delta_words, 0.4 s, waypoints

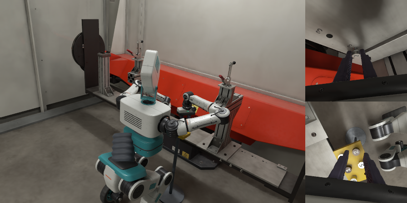R 294 854 1473, 0 100 0, -95 0 -30, 40. L 150 1007 2035, -14 74 66, -98 0 -21, 23. Base. Camera 1043, 3 41 91, 100 -7 0

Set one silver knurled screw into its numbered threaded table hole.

L down 1 open 17 B500500500
